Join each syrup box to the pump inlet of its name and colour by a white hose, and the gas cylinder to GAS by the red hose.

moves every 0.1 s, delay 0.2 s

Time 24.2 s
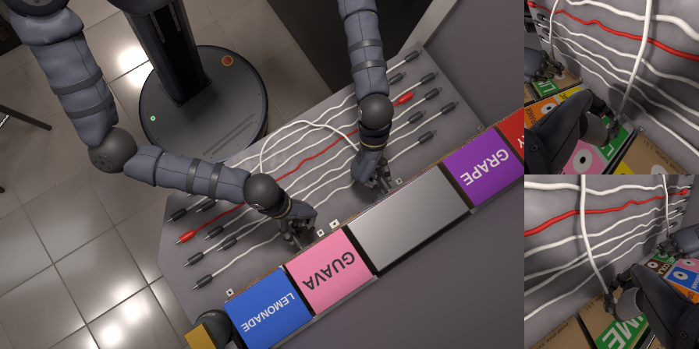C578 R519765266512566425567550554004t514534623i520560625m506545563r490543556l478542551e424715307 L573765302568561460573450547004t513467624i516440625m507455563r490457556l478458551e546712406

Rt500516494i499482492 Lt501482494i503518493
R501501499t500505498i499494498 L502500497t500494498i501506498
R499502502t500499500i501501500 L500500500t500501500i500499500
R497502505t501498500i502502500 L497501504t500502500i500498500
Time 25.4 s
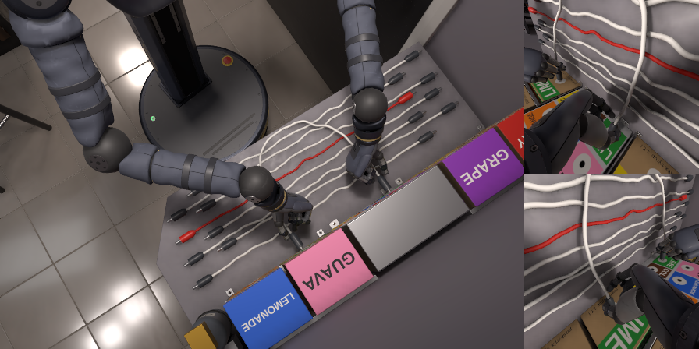C578 R517766270512566425567550555012t514528624i518566625m506544567r490543559l478540553e420717308 L570766305568561460572450547013t514473624i516434625m507457567r490458559l478459553e546714410

R499499501t500506500i498497500 L500499502i500503500r500501504
R499499501t500506500i499496500m500500503l501499503 L501499502i500503500
Rt500504500i500495500r500500501 Lt500497500i500503500
Rt500504500i500495500 Lt500497500i500503500
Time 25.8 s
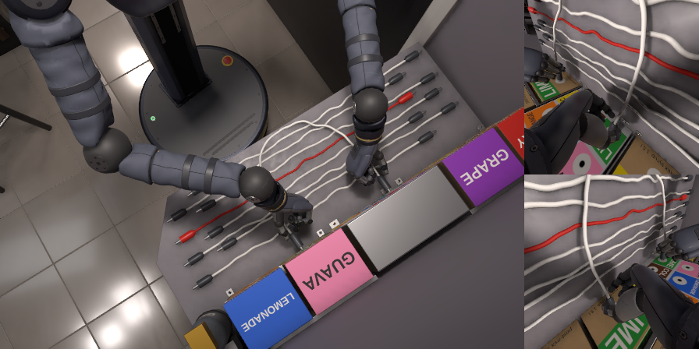C578 R516765270512566425567550555008t515531624i515565625m507543574r490540566l478539559e420717308 L570766305568561460572450547010t515470624i515435625m507456574r490460565l479461559e547714411

Rt500504500i500495500 Li500503500
R500500500t500504500i500495500 Lt500497500i500504500
Rt500501500i501494500 L500499499t500497500
R502499498t501508497i502492497m500500499r500500499 L501499498t500497500i501504500
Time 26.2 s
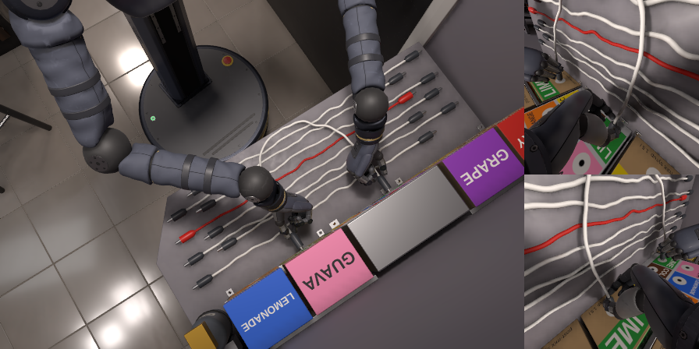C578 R516765270512566426567550555001t515535625i516560626m507544574r490540566l479539560e420717308 L571766305568561460573450547005t515467624i515438625m507456575r490460566l479461559e547714411

R503498496t502523491i504478490m500500497r500500497l500501498 L503498496t500497500i501504500
R504498493t505537481i507467480l501500497 L504497494t500501500i499500500
R506498490t506544473i508458471m500500497r500500497l501500497 L506497491t501484494i502516494m500500498r500500499l500499499
R507499486m500500497r500500497l501501497 L508498488t503468484i506531483m500500497r500500497l501499498
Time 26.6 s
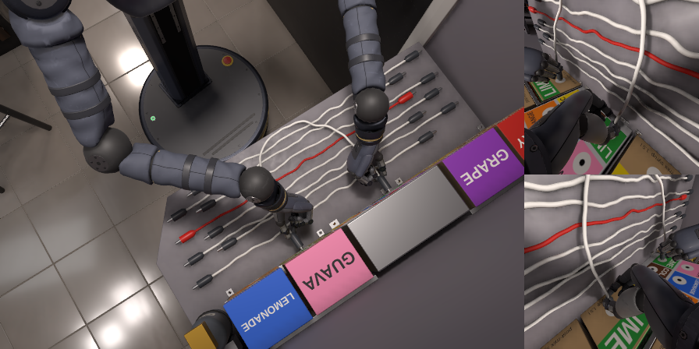C578 R517765270512566426567550555000t517537624i519557625m507544573r490540565l479539559e421717308 L571765305568561460573450547002t516465624i516441626m507456575r490460566l479461559e547713410

R509499482t505542474i508459472m500500497r500500497l501500497 L510498486t504457474i509541473l501499497
R510499478m500500497r500500497l500500498 L513498483t504458475m500500497r500500497
R510498476m500500497r500500497l500500498 L514498482m500500497r500500497l501500498
R510499474 L515498480m500500497r500500497l500500498
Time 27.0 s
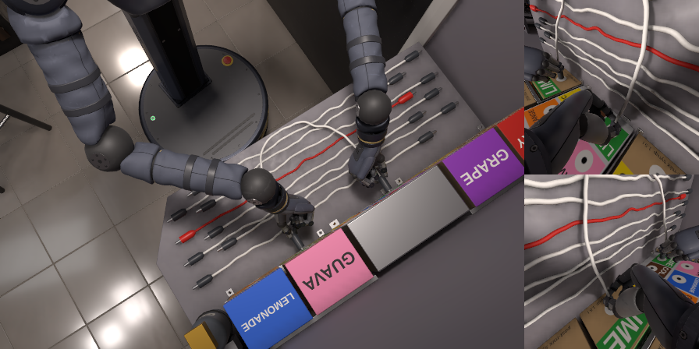C578 R518765269512567426567550555000t518540623i517559625m507544569r490540561l479540555e424715307 L571764303568562461573450546000t518463623i517442625m507456572r490460563l479460557e546712406

R510499477m500500497r500501497l500501498 L514499482m500500497r500500497l500500498
R510500479 L512498485
R508501484t503538476m500500497l500501498 L509500489m500500497r500499497l500499498
R505501489 L506501494
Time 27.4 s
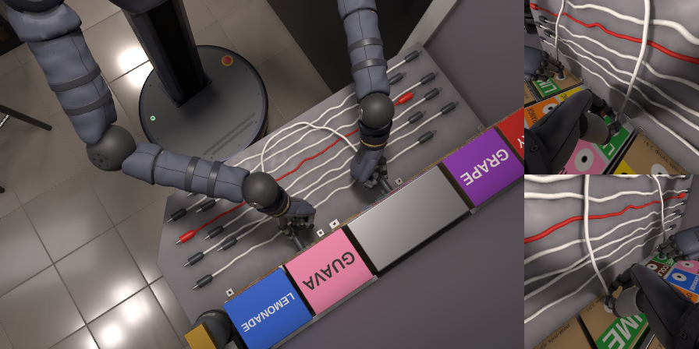C578 R518764268511567427566550556000t519542623i517560625m507544566r490540558l479540553e424715306 L572764302568562461573450546000t520461623i517439625m507456568r490460560l479460554e546711404

R503502493m500501498r500501499l500501499 L503501497m500500497l500499498
R502502496 L501502499
R503502496 Lm500500497r500499499l500499498
Rr499502499 L502501498
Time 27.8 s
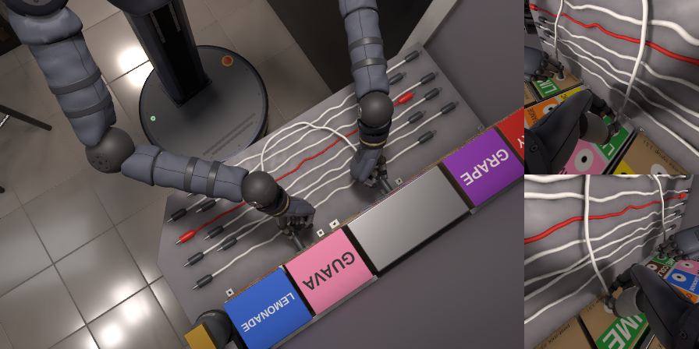C578 R518764268512566426567550555000t518542623i517559625m507544563r490541556l478541551e422716307 L572765303568562460573450546000t518461623i516440625m507456565r490459558l478459552e547712407

hold
R503501495 Lm500499500r500499499
Rt504538477i509457473 Lt504463478i509542474
R503500497t501527485i506466482m500500502r500499502l500499501 L501500499t502473486i506533483m500500502r500500501l500501501
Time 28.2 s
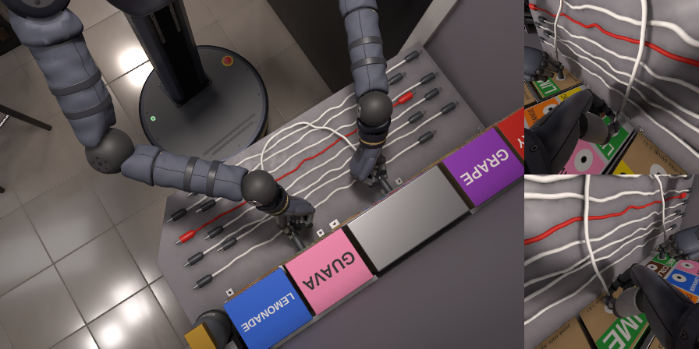C578 R518765268512566426567550555000t518541623i516559625m507545563r490543556l478542551e422716307 L572765303568561460573450547000t518461623i516440625m507456563r490458557l478458551e547712408

R503499498t498504497i501489495m500500505r500498506l501499503 L500499499t499494497i502512496m499501507r500501504l501502505
R502496501t497487501i499506500m500498508r500499506l501498507 L498496501t497511501i499495500m499500507r500500506l501502508
R501492504t497485501i498510500m500499509r500498508l501499505 L495493503t497513502i499492501m500501505r500501505
R501488508500501499500t497485502i498511501 L491489504t497514502i499491501m500500502
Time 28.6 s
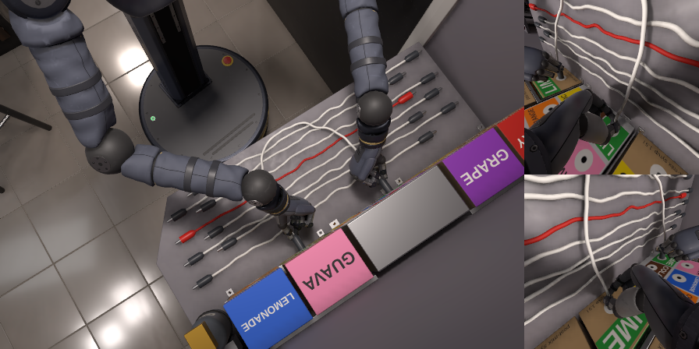C578 R518765269512566426567550555000t517538623i516558625m507544566r490541559l478540553e422716307 L572764303568561460573450547000t518463623i516440625m506456567r490459559l478460553e547713408

R498488512500502499500t499493501i499506501m499500502l500500502 L489489507500498500500t499507501i499495501m500500502r500500502l500500502e497505508
R491486513499508497500t500499500i500501500m499500502 L490488512497492501500t500501500i500499500m500500502r500500502
R485486512498514495500l500500502 L492487517495487502500m500500502
R482488509498517494500i500499500m500500501 L496488519494484501500m500500502r500500502
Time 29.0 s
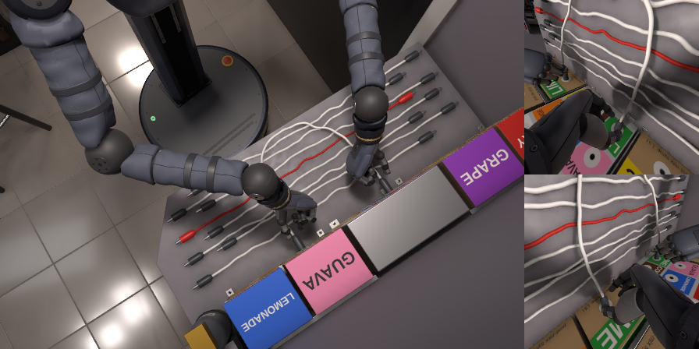C578 R518760272511566425569549553017t514524624i515569625m506543573r490540566l478540558e420717308 L568760305569561461571450549017t515475625i515431626m506456571r490459563l479461559e546715412

R482491506498518494500 L499490517493484501500i500501500m500500502r500501502
R482493504498518494500 L502492516493484501500
R482494503498517493500i500499500 L503493515493484501500
R482494502497517493500 L503494514494484502500m500500501
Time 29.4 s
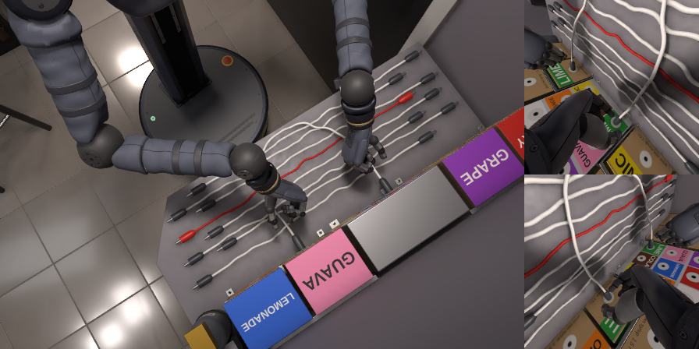C578 R509755276497563423585543532015t515526624i515568626m506543574r490540566l478540559e414722313 L567755313576559472559458569015t515474624i515432626m506456573r490460566l479461559e543720420

R481494501497517494500 L503494514494483502500
R482494500498517494500 L505494514493483501500
R482494498498517494500 L506495513494484501500
R481495496498517494500 L508496512494484501500
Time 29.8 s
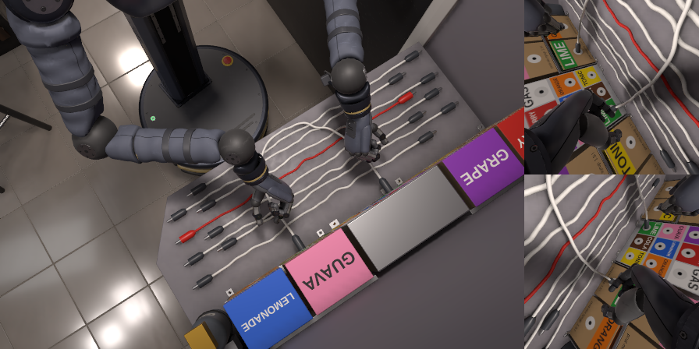C578 R501752276484562423594534507015t515526624i515568626m506543574r490540566l478540559e409726319 L569752320579559486540467585015t515474624i515433626m506456574r490460566l479461559e537724425

R481497493498517494500 L511497511494484501500
R480498490498517494500 L513498510493484501500
R480498486497517494500 L514497509493484501500
R479499484497517494500 L516499509494484501500
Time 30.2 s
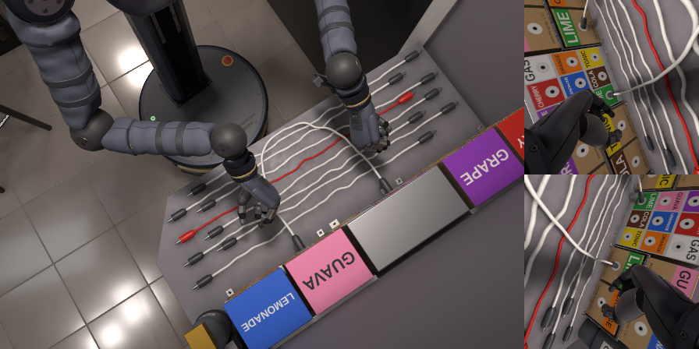C578 R492750274470562428595525482015t515526624i515568626m506543574r490540566l478540559e407729324 L573750326580560499519476595015t515474624i515433626m506456574r490460566l479461559e532728426

R479500482498517494500 L519499508494484501500
R478500481498518494500 L520500507494484501500
R478499480498518494500 L520500507493484502500
R479500481498517493500 L520499507493484501500
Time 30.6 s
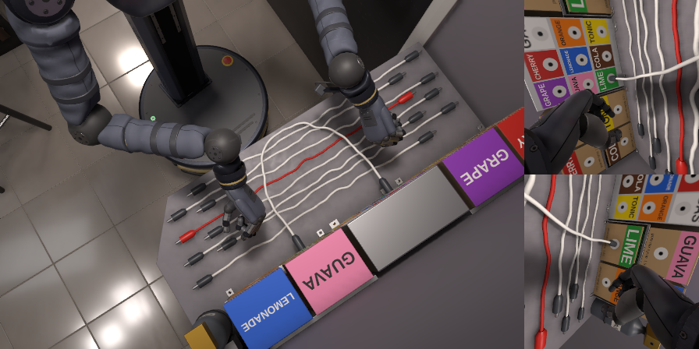C578 R482750267458563435589515457015t515526624i515568626m506543574r490540566l478540559e405730327 L580750330577562512495486599015t515474624i515433626m506456574r490460566l479461559e528729424

R479500481498517493500 L520499507494484501500
R478500481497517494500 L520500507494484501500e501498491
R478500480497517494500 L521501507493484501500e507496493
R479504479498517494500 L523505506493484501500e507495491
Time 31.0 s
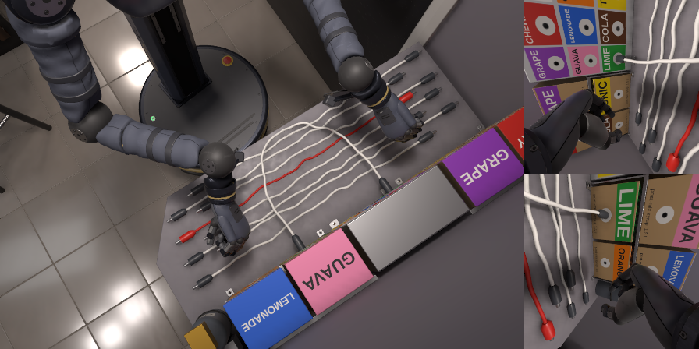C578 R472750258449567446576504435015t515526624i515568626m506543574r490540566l478540559e405730328 L589750334571566524471496596015t515474624i515433626m506456574r490460566l479461559e526729420

R482509478498516494500 L522511503494485502500e508494489
R489521480498512496500 L518521498496489501500e509493489
R497531482499507498500 L514530494497493500500e506494488
R502530487 L509529492e506494490
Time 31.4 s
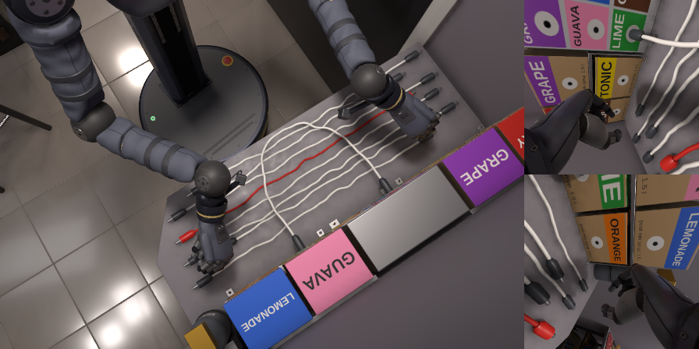C578 R464753250443570457558496418015t515526624i515568626m506543574r490540566l478540559e408730328 L598754336563570533450504587015t515474624i515433626m506456574r490460566l479461559e530727415

R504523492 L505522493e508494493
R503513497 L503512497500500500500e506496497
hold
R500499500500500499500
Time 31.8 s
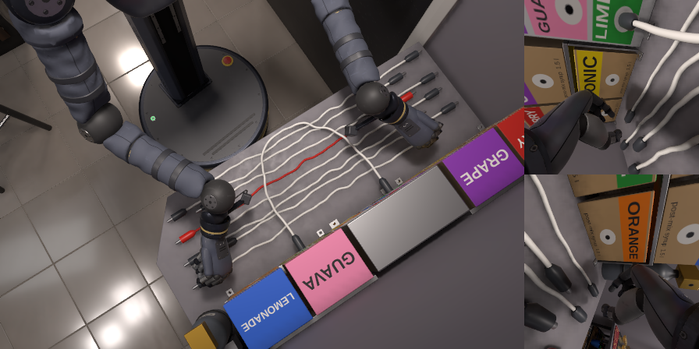C578 R464765245442570459554496416015t515526624i515568626m506543574r490540566l478540559e411730327 L602765333562570535446505584015t515474624i515433626m506456574r490460566l479461559e533724412

hold
R500501500 L500501500
R501504499 L501504499
R503507497 L501507497
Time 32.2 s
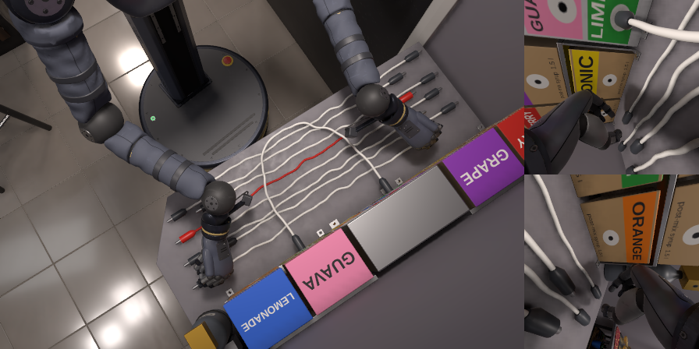C578 R465765245443571459554495416015t515526624i515568626m506543574r490540566l478540559e411730327 L602765333562571535446505584015t515474624i515433626m506456574r490460566l479461559e533724412

R504510495 L501511495500501500500
R504513495 L502514494
R503515496 L502515495
R502516498499499499500 L501514497
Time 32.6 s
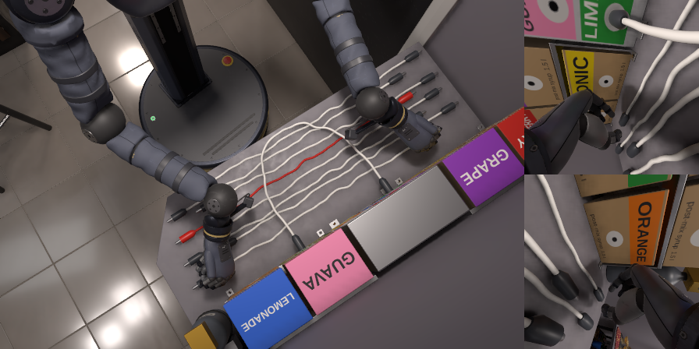C578 R466769243442571459554495416015t515526624i515568626m506543574r490540566l478540559e413730327 L602769332562571535447505585015t515474624i515433626m506456574r490460566l479461559e532724410

R501512500 L500512499
R500508501500500500500 L500508500
R500504500 L500505501
Rt502500501
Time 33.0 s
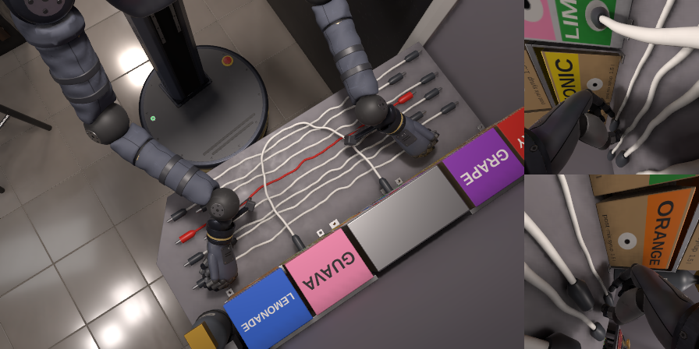C578 R467774242443571458555494416014t514526624i515568626m506543574r490540566l478540559e414730327 L603774330562571534447505585015t513474624i515433626m506456574r490460566l479461559e532723407

R500503499t503500501 Lt503500500
Rt504500501 Lt504500500
Rt504504501i500495500 Lt504496501i500505500
Rt503505500 Lt503495501i500506500
Rt503506500i500494500 Lt503495500i500506499
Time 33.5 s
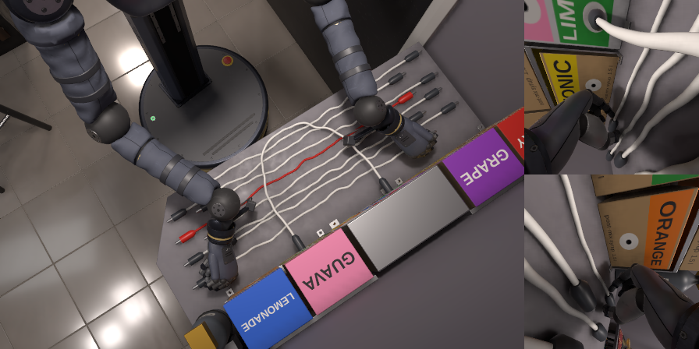C578 R467775242443571458554494416014t512527624i515567626m506543574r490540566l478540559e415730327 L603775330562571534447505585015t512474624i515433626m506456574r490460566l479461559e531723407

Rt503507500i501494500 Lt503492500i501507500
Ri501494500 Lt503492500
Rt503506500i501493500 Li501505500
Rt503507498i501493498 Lt503493498i501506498
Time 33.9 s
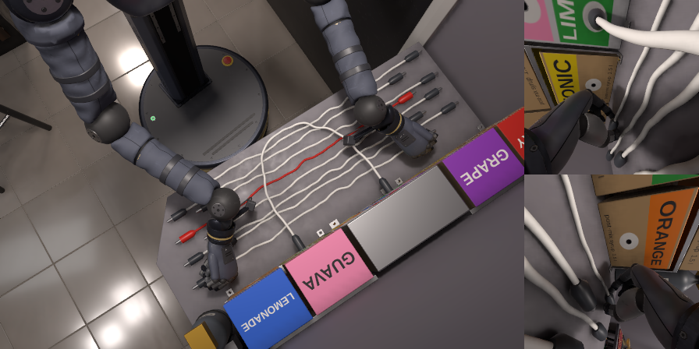C578 R467775242443571458554494416006t512531625i515562626m506543574r490540566l478540559e415730327 L603775330562570534447505585007t512470625i515439626m506456574r490460566l479461559e532723407

Rt504516495i503484494m500500497r500501498l501500498 Lt504484494i503516494m500500497r500500497l500500498
Rt505525490i505475489r500500497 Lt505475490i504524489
Rt505526489i505473488m500500497l501500497 Lt505474489i505526488m500500497l501500497
R499501501t505527490i505473488m500500497r500500497 L499503502t504474490i503527488m500500497r500500497
